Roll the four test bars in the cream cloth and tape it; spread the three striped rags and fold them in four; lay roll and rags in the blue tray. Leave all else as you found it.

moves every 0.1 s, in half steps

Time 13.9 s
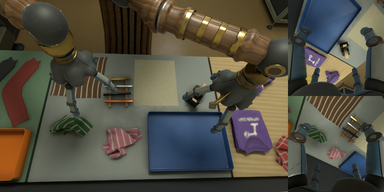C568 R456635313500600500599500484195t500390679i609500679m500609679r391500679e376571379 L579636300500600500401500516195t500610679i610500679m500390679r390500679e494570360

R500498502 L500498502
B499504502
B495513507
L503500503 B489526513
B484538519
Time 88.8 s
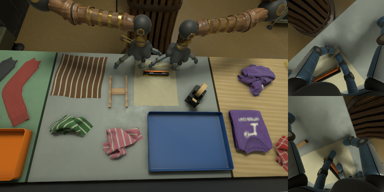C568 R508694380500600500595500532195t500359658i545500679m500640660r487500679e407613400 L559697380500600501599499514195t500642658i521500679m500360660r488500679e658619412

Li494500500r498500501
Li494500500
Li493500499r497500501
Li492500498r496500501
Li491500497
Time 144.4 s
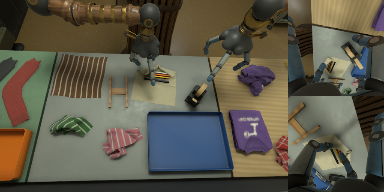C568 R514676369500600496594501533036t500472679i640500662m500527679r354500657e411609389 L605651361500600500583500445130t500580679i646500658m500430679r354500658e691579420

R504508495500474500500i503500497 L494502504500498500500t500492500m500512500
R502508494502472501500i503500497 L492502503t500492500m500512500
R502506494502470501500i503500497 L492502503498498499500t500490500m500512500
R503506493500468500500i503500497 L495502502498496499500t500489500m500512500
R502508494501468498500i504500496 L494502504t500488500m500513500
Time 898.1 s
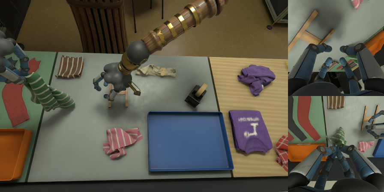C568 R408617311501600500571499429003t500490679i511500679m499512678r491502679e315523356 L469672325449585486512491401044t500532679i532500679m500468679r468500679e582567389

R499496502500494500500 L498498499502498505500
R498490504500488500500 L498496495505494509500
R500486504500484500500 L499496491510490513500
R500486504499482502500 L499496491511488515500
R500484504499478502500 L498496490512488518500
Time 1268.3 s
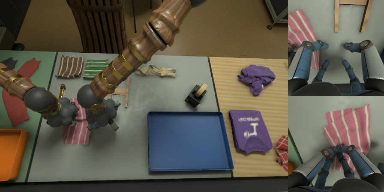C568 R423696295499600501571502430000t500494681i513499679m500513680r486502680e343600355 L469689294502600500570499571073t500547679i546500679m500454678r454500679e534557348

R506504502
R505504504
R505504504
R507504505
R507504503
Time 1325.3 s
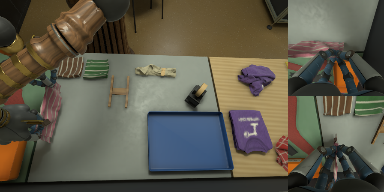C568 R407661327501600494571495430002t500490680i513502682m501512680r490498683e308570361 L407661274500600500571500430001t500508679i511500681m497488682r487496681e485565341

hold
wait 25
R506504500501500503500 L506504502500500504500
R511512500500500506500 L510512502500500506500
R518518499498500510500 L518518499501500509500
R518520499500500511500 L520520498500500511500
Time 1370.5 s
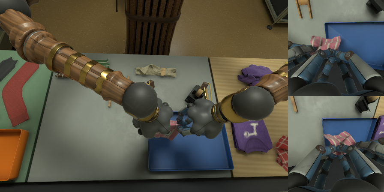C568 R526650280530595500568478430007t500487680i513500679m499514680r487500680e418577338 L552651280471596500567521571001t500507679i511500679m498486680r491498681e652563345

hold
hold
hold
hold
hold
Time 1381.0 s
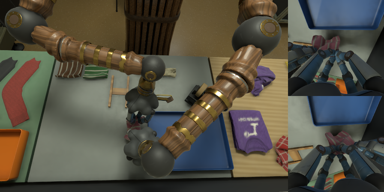C568 R506670291483593466435464433007t500487680i512499679m500514679r488501680e417599347 L507669267481595525566531431001t500507679i511500679m498487680r491498681e584578328

R530512500502502522500 L532512500502500522500e550524505
R530514500501502518500 L532516500501500518500e538520507
R530514500501500513500 L530514500500500515500
R532514500501500513500 L532514500501500513500
R532516500501500513500 L532516500501500513500
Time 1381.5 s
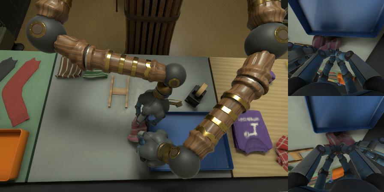C568 R513674290468589468441455433006t500487680i512499679m500514679r488501680e434598339 L515674266467591526560541431001t500507679i511500679m498487680r491498681e597584330

R536516497499500513500 L535516499501500513500
R536514497500502511500e562498482 L537514500502500512500
R537512500501500507500 L537514500501500507500
R537510500 L537510500
R537510500 L536510502
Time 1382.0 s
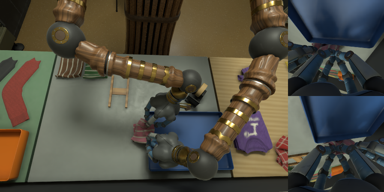C568 R523678289462587469444452433006t500487680i512499679m500514679r488501680e449599335 L524678265461588527557546432001t500507679i511500679m498487680r491498681e605589332

R537508500498500499500 L538510503
R537508500e541502495 L539508501
R539508501e541500495 L539508499
R539508501500500496500e536502497 L539508499500500496500
R539510501500500494500 L536510502500500494500
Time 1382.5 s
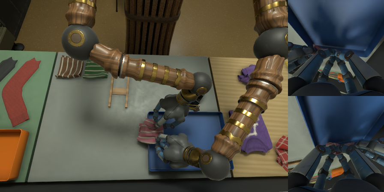C568 R534681288463588469443452433006t500487680i512499679m500514679r488501680e459600334 L535681265462589527557545432001t500507679i511500679m498487680r491498681e611591334

R535508499499500493500 L536508502500500494500e499494497
R536508502499500493500 L538508503500500494500
R538508503499500493500 L539506501499500493500
R540510502500498494500 L538510503500500494500
R543508501500498494500e534502501 L542510502500500494500
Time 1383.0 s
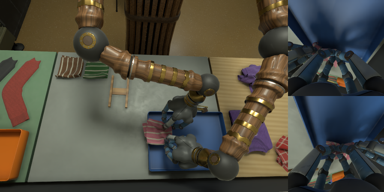C568 R545684288468590469441456433006t500487680i512499679m500514679r488501680e467602335 L546684264467590527560543432001t500507679i511500679m498487680r491498681e615590335

R545508501499500493500e537500500 L547510502500500494500
R549510503499500493500e540502502 L551510502500500494500
R553510503499500493500e545504506 L552510504500500494500
R551508502500500494500e545504506 L550508504499500493500
R547508502500500496500e541502506 L546508504
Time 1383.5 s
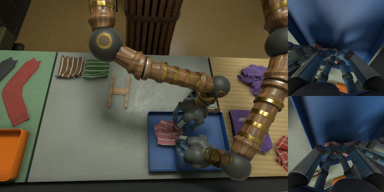C568 R559687288473591469438459433006t500487680i512499679m500514679r488501680e478603336 L560687264472592527562539432001t500507679i511500679m498487680r491498681e621590336

R537506505500498496500e533502505 L538506503500502496500
R527502503 L527502503
R513500501499500497500 L512500503
L503500503501500498500
hold
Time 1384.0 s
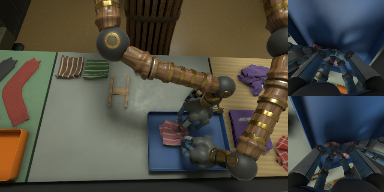C568 R564688288474591469438460433006t500487680i512499679m500514679r488501680e483603337 L566689264473592527562538432001t500507679i511500679m498487680r491498681e623590337

hold
L497496503
hold
L497496503
L493496501
hold
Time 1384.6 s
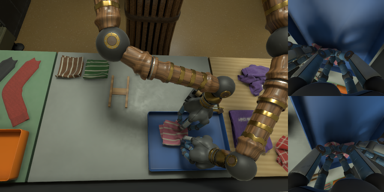C568 R564688288474592469438460433006t500487680i512499679m500514679r488501680e483603337 L565688264474592528562538432001t500507679i511500679m498487680r491498681e622590337

hold
L498498504
hold
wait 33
R507500503 L507498503
R519502501499500497500 L520500504499500497500
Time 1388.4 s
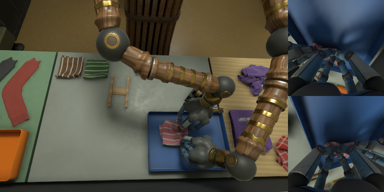C568 R564688288474592469438460433006t500487680i512499679m500514679r488501680e484603337 L565688264474592528562538432001t500507679i511500679m498487680r491498681e623590337

R530502502500500496500 L531502504
R536502502 L536502502499500497500e502498501
R542502504500500496500 L540504502500498496500e501496498
R542502502 L542502502e501498498
R539502501500500496500 L540502503500500496500
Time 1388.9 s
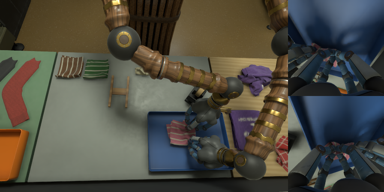C568 R576690288477592469436462433006t500487680i512499679m500514679r488501680e493603339 L576690264476593527564536432001t500507679i511500679m498487680r491498681e627589338

R536502502 L538502503
R529502503 L529502503
R520500504497498497500 L521500502501500498500
R510498502 L510498502
hold
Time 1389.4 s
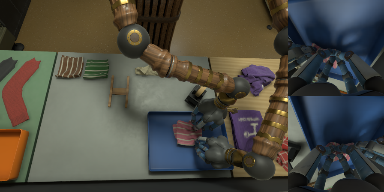C568 R583690288479593468436463433006t500487680i512499679m500514679r488501680e500602340 L583691264478594527565535432001t500507679i511500679m498487680r491498681e629589339

L498498504499500497500
L498498504
hold
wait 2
Rt500492500r494499501
hold
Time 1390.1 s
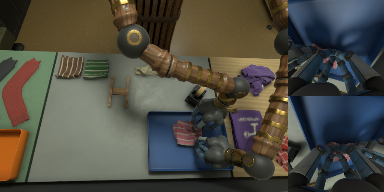C568 R583690288480593468436463433007t500485680i512498678m499512679r487499680e499603340 L584691264479594527565534432001t500507679i511500679m498487680r491498681e630589339

Rt500492499r494501500
Rt500492499r494504500
Rt500494498r494504500
Rt500498498r494504500
Rr494504500
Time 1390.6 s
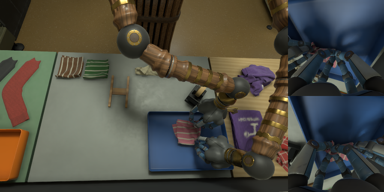C568 R583690288480593468436463433013t500469680i501487672m489502672r472498682e499603340 L584691264479594527565534432001t500507679i511500679m498487680r491498681e630589339

Rr495502500
Rr497501499
Rr500500498
hold
Rr502500498
hold
R498496504 L497494501499500502500
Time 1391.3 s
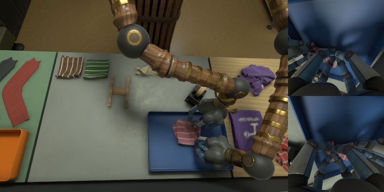C568 R583690288480593468436463433013t500469680i501487671m488501672r469500679e499603340 L583691264478594527565534432001t500507679i511500679m498487680r491498681e630589339

R497490503501500503500e512488496 L496488500500500504500
R495482502500500504500 L495482502500500504500
R493476501500500506500 L495478502500500506500
R491474501501502509500 L493474501499500508500
R491474501501502509500 L491474501501500509500
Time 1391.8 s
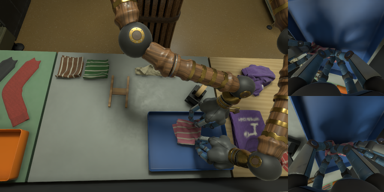C568 R582685288474591469438460433012t500469680i500486671m488501672r469500679e501599339 L582686264473592527563538432001t500507679i511500679m498487680r491498681e632589340

R488476502501500509500 L488474502501500509500
R485476500501500509500 L487476501499500508500
R485476500499500508500 L485476500499500508500e493494495
R482476501498500510500 L482476501501500509500e488492493
R480476502500500511500 L480476500501500509500
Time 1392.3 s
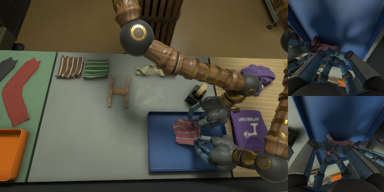C568 R577679287467589468442454433013t500469680i500486671m488501672r469500679e502596338 L578680263466590527559543432001t500507679i511500679m498487680r491498681e634587340

R481478503501500509500 L480478502501500509500
R482480501500500506500 L482480501500500506500
R484484502500500504500 L487484501500500504500
R488488502500500504500 L488488502500500504500
hold
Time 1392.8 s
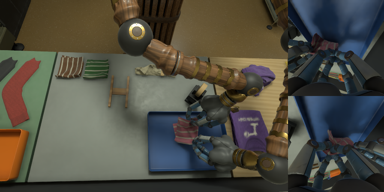C568 R574676287462587469444452433013t500469680i500486671m488501672r469500679e501594337 L574676263461588528557547432001t500507679i511500679m498487680r491498681e634587340

hold
L499496502
hold
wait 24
Rt500491498r494500499
hold
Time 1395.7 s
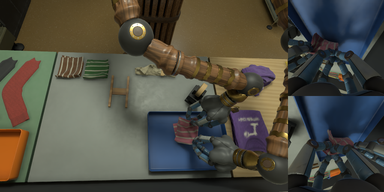C568 R574676287462587469444451433014t500467679i500486671m488501672r468500679e502594337 L574676263461588528557547432001t500507679i511500679m498487680r491498681e634587340

Rt500489499r494500499
Rt500486501r493500500
Rr492500500
Rr492500500
Rr491500500
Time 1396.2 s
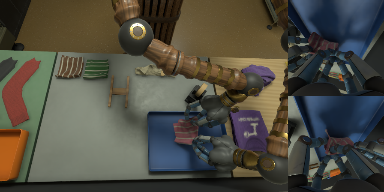C568 R574676287462587469444451433032t500449679i500486671m488500672r457500678e502594337 L574676263461588528557547432001t500507679i511500679m498487680r491498681e634587340

Rr490500501
hold
hold
hold
R495490502 L495490502
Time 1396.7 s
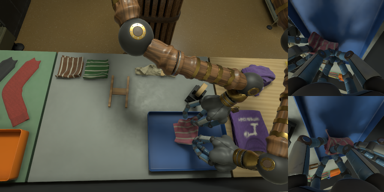C568 R574676287462587469444451433032t500448679i500486671m488500672r448500679e502594337 L574676263461588528557547432001t500507679i511500679m498487680r491498681e634587340

R493480501 L493482501
R492474499 L492474499
R489474500e495484491 L492472499
R489476500 L491474501
R491480501 L491480501
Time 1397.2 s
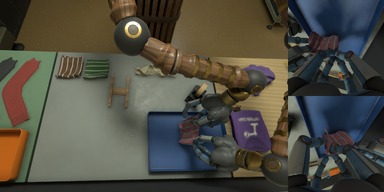C568 R572670286462587469444452433032t500448679i500486671m488500672r448500679e499591335 L573670262461588527557547432001t500507679i511500679m498487680r491498681e635585340

L496488500
R499494502
hold
hold
R497498503
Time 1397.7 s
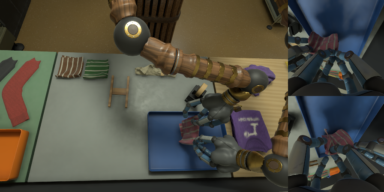C568 R572669286462587469444451433032t500448679i500486671m488500672r448500679e499591335 L573669262461588528557547432001t500507679i511500679m498487680r491498681e635584340

hold
Rt500487500
Rt500482500
Rt500482500
Rt500488500
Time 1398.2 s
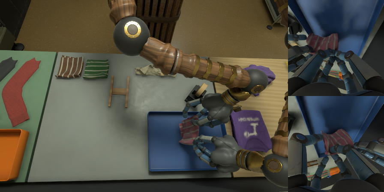C568 R572669286462587469444451433051t500429679i500486671m488500672r448500679e498591335 L573669262461588528557547432001t500507679i511500679m498487680r491498681e634584340

hold
hold
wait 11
R499506502499500497500 L497500501499500497500
R499514502 L499502502
R499520502500500496500 L501504503500500496500
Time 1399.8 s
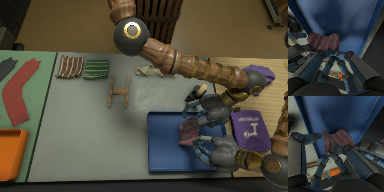C568 R572671286463587468444452433055t500425679i500486671m488500671r448500679e498592335 L573670262462588527557546432001t500507679i511500679m498487680r491498681e634584340

R502522501500500496500 L503506503500500496500
R504526500500500494500 L503506503500500496500
R506524500500500494500 L504508502500500494500
R504520500500500496500 L506508502499500493500
R506516502500500496500 L506506502498500495500
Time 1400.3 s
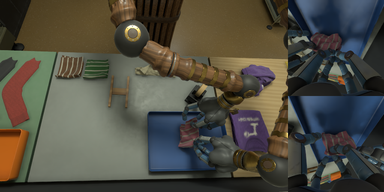C568 R574678285467589469441455433055t500425679i500485670m488500671r448500679e498595337 L575673262466590527560543432001t500507679i511500679m498487680r491498681e633584339

R507512503498500495500 L507504503500500496500
R510508502498500495500 L510504502500500496500e486494492
R514504504500500496500 L514504502500500496500
R516502502500500496500e518494503 L516504502
R519502501500498496500 L519506501499500497500
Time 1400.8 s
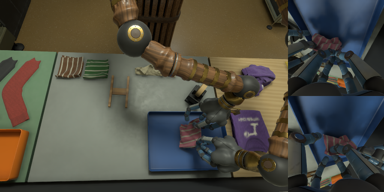C568 R578680285471590468439457433055t500425679i500485670m488500671r448500679e500596338 L579675262469591527561541432001t500507679i511500679m498487680r491498681e634583339

R521502502500498496500 L521506502500500496500
R520502504500500496500 L521506502500500496500
R520502504 L521506502498500495500
R518502503498500495500 L521506502
R520504504499498493500 L518506503500500496500
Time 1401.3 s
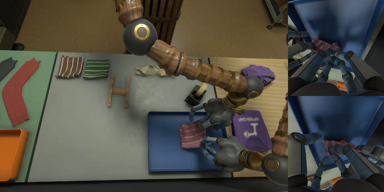C568 R584681285473591468438458433055t500425679i500485670m488500671r448500679e505596339 L584677262472592526562538431001t500507679i511500679m498487680r491498681e635584340

R518504503499498493500 L518508503500500494500
R519502501498500495500 L519508501499500493500
R518502503500500496500 L519508501499500493500
R517502505500500496500 L516506502
R514502504498500495500 L512504503500500496500
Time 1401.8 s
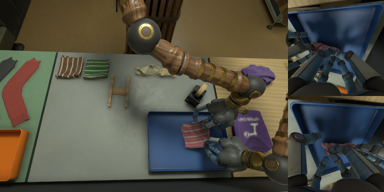C568 R590683285478592467436461433055t500425679i500485670m488500671r448500679e508597341 L591680262477594526564535432001t500507679i511500679m498487680r491498681e636584340

R509500504 L510504502
R503498503 L504500502499500497500
R499498502501500498500
hold
R497498503
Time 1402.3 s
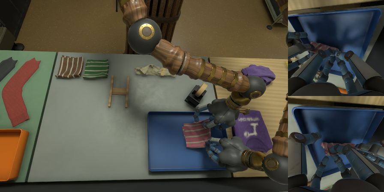C568 R591683285479592467436462434055t500425679i500485670m488500671r448500679e508597341 L592680262478594526565534431001t500507679i511500679m498487680r491498681e636584340

Rt500512500r508500500
Rt500516501
Rt500515501
Rt500515501
Rt500515500
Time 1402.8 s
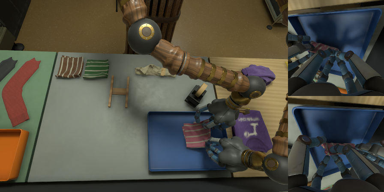C568 R591683285479592467436462433033t500447681i500485670m488500671r455500679e508597341 L592680262478594526565534431001t500507679i511500679m498487680r491498681e636584340

Rt500516499
Rt500513498
hold
hold
hold
R503500503 L503500503
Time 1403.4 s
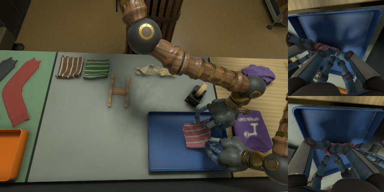C568 R591683285479592467436462433018t500462679i500485670m488500671r456500679e508597341 L592680262478594526565534431001t500507679i511500679m498487680r491498681e636584340

R507502503 L507504503e488498493
R512504503499500497500e517494505 L512506503499498497500
R514504504 L514506502
R516504504500498496500 L514510502499500497500
R516504504 L516510502
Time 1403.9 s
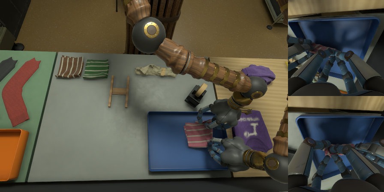C568 R595685285481593467435463433018t500462679i500485670m488500671r456500679e511597342 L596683262480595525565532432001t500507679i511500679m498487680r491498681e636584340

R514506502499500497500 L514510502500500496500
R514506502499500497500 L514510502
R514506504500500496500 L514510504500500496500
R514506504500500496500 L514510502500500496500
R512506503500500496500 L513510501500500496500
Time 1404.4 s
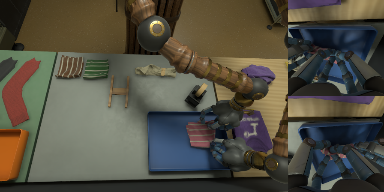C568 R600688285484593467434465433018t500462679i500485670m488500671r456500679e516597345 L601687261483595526567530432001t500507679i511500679m498487680r491498681e635585340

R512506503500500496500 L512510503500500496500
R512508503500500496500 L512510503500500496500
R509506504500500496500 L510508502500500496500
R507504505500500496500 L507506503
R505502504 L506504502499500497500
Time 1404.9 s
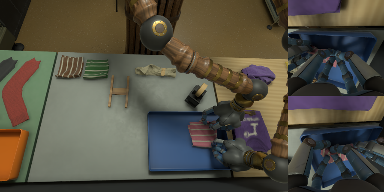C568 R603690285487594467433468433018t500462679i500485670m488500671r456500679e518598346 L604690262486596526567529432000t500507679i511500679m498487680r491498681e634587340

hold
R498498504
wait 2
Rt500506500i512515508m512512507r506500500
Rt500511500r512500500
Rt500510500m511509506r512500500
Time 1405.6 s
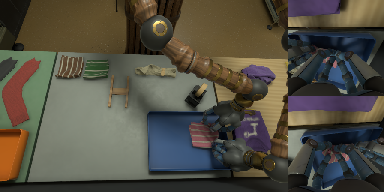C568 R604690285487594467433468433022t500470679i511496678m497512679r463500679e518598346 L604690261486596526568528432000t500507679i511500679m498487680r491498681e634587340

Rt500505500m505502501r513500500
Rt500502500i512503501m502511500r509500500
Rt500501500i517503499m502515498
R498496504i517502499m501515498
Ri507500500m500507500
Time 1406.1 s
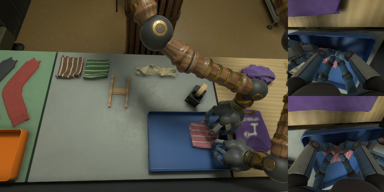C568 R604690286487594467433468433033t500474679i528501678m500527677r474500679e518598346 L604690261486596526568528432000t500507679i511500679m498487680r491498681e634587340

Ri500499501m500501501
Rt500504498i496499499m500496499r506500497
Rt500509496i488500495m500488495r514500493
R496496505t500512494i484500491m500484492r519500490
Rt500508496i488500494m500489494r513500494
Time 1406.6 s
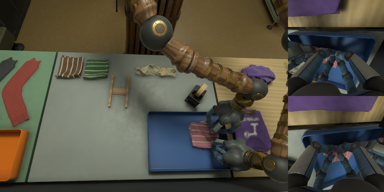C568 R604690286487594467433468433012t500483674i515500672m500515672r487500673e518598346 L604690261486596526568528432000t500507679i511500679m498487680r491498681e634587340

Rt500502500i497500499m500497499r504500499
R498498504t500499501i503501502m500503502r499499501
Rt500498501i505501503m500505503r497499502
R498496504t500498502i506500504m500505504r496499503
Rt500497502i506500503m500505503r496499503
Ri505500502m500504502r496500502
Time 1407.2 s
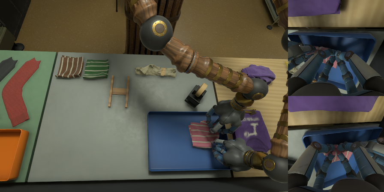C568 R604690286487594467433468433020t500480677i520500676m500520676r484500676e518598346 L604690261486596526568528432000t500507679i511500679m498487680r491498681e634587340

Rt500499501
Rt500499501i502500501m500502501r498500501
Ri501500501m500502501r498500501
Ri501500501
Rt500499500i501500501m500502501
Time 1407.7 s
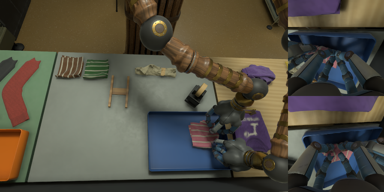C568 R604690286487594467433468433025t500479678i524500678m500524678r480500678e518598346 L604690261486596526568528432000t500507679i511500679m498487680r491498681e634587340

Rr499500501
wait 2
Lt500476483i464500474m502536474r537502472
Lt500486489i475500482m502526482r524502482
Lt500505497i497500494m502504493r502502492
Lt500516500i515500500m502488499r482502501
Lt500515501i516499500m502485500r480501500
